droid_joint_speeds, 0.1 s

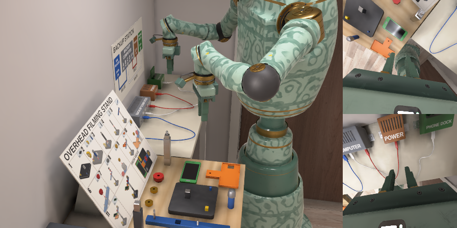R joints 3 46 0 119 102 -139 97, 343 -384 149, 0 0 -100, -38 -93 0, 28. L joints 78 49 -90 130 106 -105 115, 338 177 207, 0 0 -100, 0 -100 0, 28. Torso joints 383. Base. Camera 656 1329 846, -16 -87 -47, -98 19 -1

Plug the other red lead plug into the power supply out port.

done
